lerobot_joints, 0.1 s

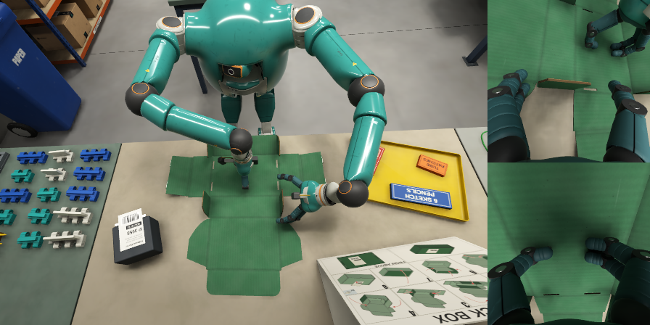R joints 119 36 -90 85 99 -77 -107, 516 11 2, -1 0 -100, -100 0 1, 44, tips 0 -31 129, 12 30 130, -12 30 130. L joints 106 53 -81 51 141 -80 19, 623 130 52, -18 -67 -72, -97 1 24, 124, tips 0 71 146, 12 -70 147, -12 -70 147. Torso joints 384. Base. Camera 863 71 785, -45 -8 -89, -1 100 -9
{"right_j1.pos": 119.5, "right_j2.pos": 36.0, "right_j3.pos": -90.0, "right_j4.pos": 85.2, "right_j5.pos": 98.6, "right_j6.pos": -76.7, "right_j7.pos": -106.8, "right_grip.pos": 35, "right_thumb_x.pos": 0.0, "right_thumb_y.pos": -30.8, "right_thumb_z.pos": 129.4, "right_index_x.pos": 11.5, "right_index_y.pos": 30.0, "right_index_z.pos": 130.3, "right_middle_x.pos": -11.5, "right_middle_y.pos": 29.8, "right_middle_z.pos": 130.4, "left_j1.pos": 105.6, "left_j2.pos": 52.8, "left_j3.pos": -80.7, "left_j4.pos": 51.2, "left_j5.pos": 140.9, "left_j6.pos": -80.0, "left_j7.pos": 18.7, "left_grip.pos": 98, "left_thumb_x.pos": 0.0, "left_thumb_y.pos": 71.4, "left_thumb_z.pos": 145.6, "left_index_x.pos": 11.5, "left_index_y.pos": -69.7, "left_index_z.pos": 146.8, "left_middle_x.pos": -11.5, "left_middle_y.pos": -69.6, "left_middle_z.pos": 146.8, "t1.pos": 384.2, "forward.pos": 0.0, "left.pos": 0.0, "turn_left.pos": 0.0}

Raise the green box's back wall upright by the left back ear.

{"right_j1.pos": 118.6, "right_j2.pos": 35.5, "right_j3.pos": -90.9, "right_j4.pos": 85.5, "right_j5.pos": 97.5, "right_j6.pos": -75.6, "right_j7.pos": -106.2, "right_grip.pos": 44, "right_thumb_x.pos": 0.0, "right_thumb_y.pos": -34.6, "right_thumb_z.pos": 131.4, "right_index_x.pos": 11.5, "right_index_y.pos": 36.9, "right_index_z.pos": 135.3, "right_middle_x.pos": -11.5, "right_middle_y.pos": 38.8, "right_middle_z.pos": 135.4, "left_j1.pos": 105.3, "left_j2.pos": 53.9, "left_j3.pos": -80.5, "left_j4.pos": 53.2, "left_j5.pos": 140.8, "left_j6.pos": -79.4, "left_j7.pos": 19.0, "left_grip.pos": 98, "left_thumb_x.pos": 0.0, "left_thumb_y.pos": 71.0, "left_thumb_z.pos": 145.5, "left_index_x.pos": 11.5, "left_index_y.pos": -69.6, "left_index_z.pos": 146.9, "left_middle_x.pos": -11.5, "left_middle_y.pos": -69.6, "left_middle_z.pos": 146.9, "t1.pos": 383.5, "forward.pos": 0.0, "left.pos": -0.1, "turn_left.pos": 0.0}
